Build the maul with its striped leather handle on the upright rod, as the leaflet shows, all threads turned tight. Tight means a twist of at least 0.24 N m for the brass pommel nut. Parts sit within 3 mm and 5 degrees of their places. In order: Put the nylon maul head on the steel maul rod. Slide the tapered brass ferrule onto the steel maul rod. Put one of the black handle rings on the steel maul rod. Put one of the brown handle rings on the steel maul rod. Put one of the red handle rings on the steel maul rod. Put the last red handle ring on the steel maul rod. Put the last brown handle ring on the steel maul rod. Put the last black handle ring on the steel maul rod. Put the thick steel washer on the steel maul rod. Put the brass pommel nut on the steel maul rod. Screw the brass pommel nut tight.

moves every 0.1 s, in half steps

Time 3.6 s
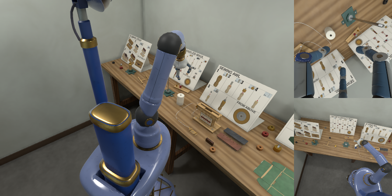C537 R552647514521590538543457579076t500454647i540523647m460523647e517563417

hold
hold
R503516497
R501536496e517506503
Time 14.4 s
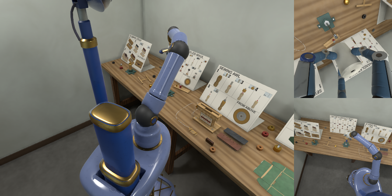C537 R543639554512590541526457586045t500475635i532513640m469512639e531582446

hold
hold
hold
hold
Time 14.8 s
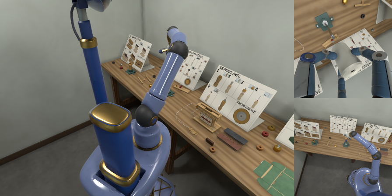C537 R542639555513590542526456586045t500475635i532513640m469512639e531582447

R486500489503498500500
R473504479
R466504472503500500500
R467506476503500500500
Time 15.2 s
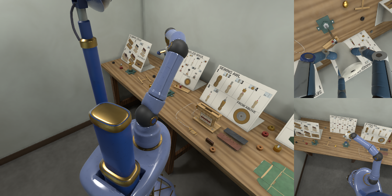C537 R538640551513589544525454585045t500475635i532513640m469512639e529578443

R477508483
R489510492
R497514497
R500514500e508506503
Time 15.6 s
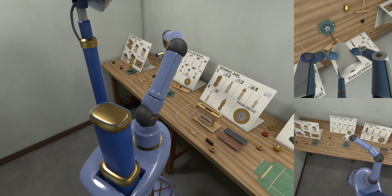C537 R535642549513589545525454585045t500475635i532513640m469512639e528576441

R500514500
R501514499
R499508499
R499502499
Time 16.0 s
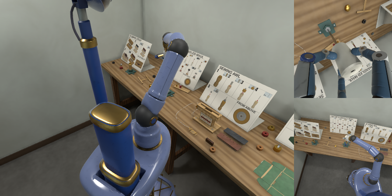C537 R535645549513589545525454585045t500475635i532513640m469512639e529577441

hold
hold
R500518500
R500542500
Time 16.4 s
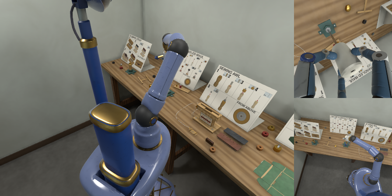C537 R535648549512589545525454585045t500475634i532513640m469512639e529577441

R500564500
R500576497
R500584497
R499586499e511522523
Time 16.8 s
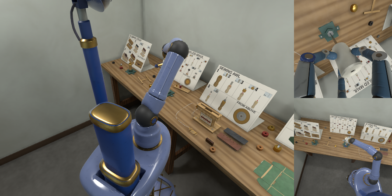C537 R535665549512589544525454585045t500475635i532513640m469512639e531580445

R499586499e511526525
R500586497e506526528
R500588497e500526531
R499584499e499528533
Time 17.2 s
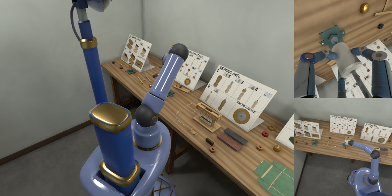C537 R535684549512589544525454585045t500475634i532513640m469512639e532586451

R500576500e497526531
R500566497e497524528
R500546497e496516521
R500528497e496510513
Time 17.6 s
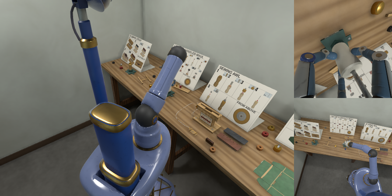C537 R535696549512589545525454585045t500475634i532513640m469512639e532591457

R499512499e497504506
Re500502503
R500500500
hold
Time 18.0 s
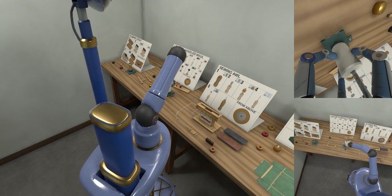C537 R535697549512589545525454585045t500475634i532513640m469511639e532591458

hold
Rt500500499i487496496m512496496
Rt500495504i491499499m508499500
Rt500487509i501504504m500507505
Rt500483511i508508506m493511507
Rt500485508i508509506m491509506
Ri506508504m492507504
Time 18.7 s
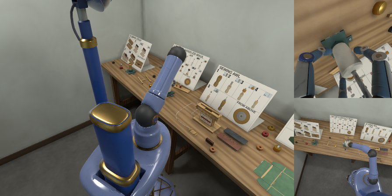C537 R535697549512589545525454585068t500459645i538519646m463520646e532592458

Rt500496501i502504501m497503501
Ri500501500m500501500
hold
hold
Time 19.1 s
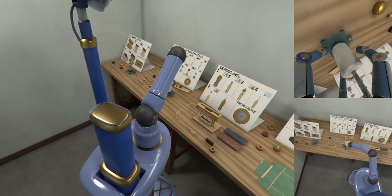C537 R535697549512589545525454585075t500455646i540523647m460523647e532592458

hold
hold
R500498500
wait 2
R501498499
hold
R500498500
hold
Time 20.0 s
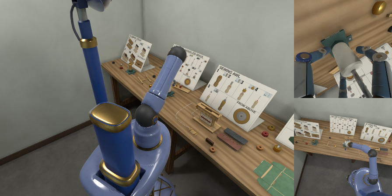C537 R535697549512589545525454585075t500455646i540523647m460523647e532591457

hold
hold
R496486487
R493470473
R490458462
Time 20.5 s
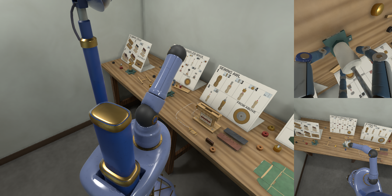C537 R534694547512588545525453585075t500455646i540523647m460523647e531588455

R487456456
R482454442
R477448429
R475440424
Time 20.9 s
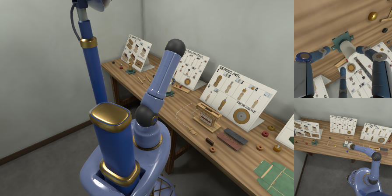C537 R531684535513588545525453585075t500455646i540523647m460523647e526577444

R472434426
R467428439
R466424455
R472434472
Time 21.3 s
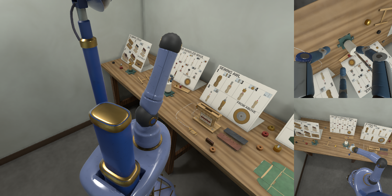C537 R524669522513588545525453585075t500455646i540523647m460523647e518566428

R480452483
R489474494e494494480
R496490499e503500494
Re506502500
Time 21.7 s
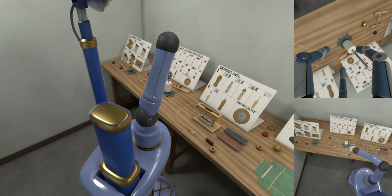C537 R521662520513589545525454585075t500455646i540523647m460523647e515564423

R500500500
hold
hold
B501494496
B503484488
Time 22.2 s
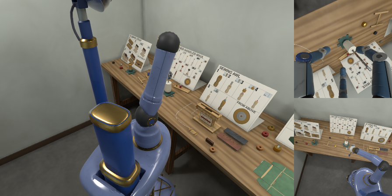C537 R522663519513589544525454585075t500455646i540523647m460523647e517564422

B505472480
R504500499500500500500 B507462473
B509452466
B510444460
